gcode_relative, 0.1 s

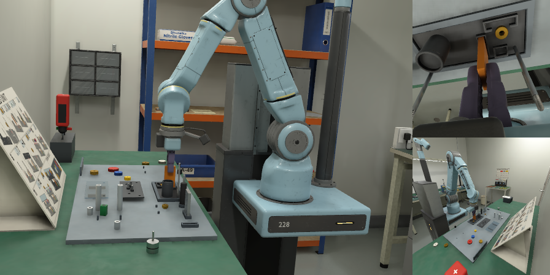R 58 -344 78, 0 0 -100, -100 0 0, 6. Base. Camera 1244 -527 383, -96 23 -18, 22 97 6

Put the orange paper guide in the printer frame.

G91 G1 X0.1 Y0.1 Z-1.5 A0.0 B0.0 C0.0 S0.0
